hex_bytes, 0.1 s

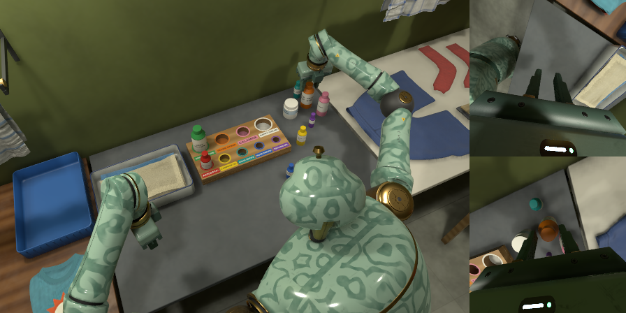R 236 866 969, -3 98 20, 97 -2 26, 44. L -235 776 347, 0 100 1, -59 -1 81, 25. Base. Camera 967, -3 80 60, 100 4 0

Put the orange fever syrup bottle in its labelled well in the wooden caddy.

800800800800800800A55800800800800800800C50800800800
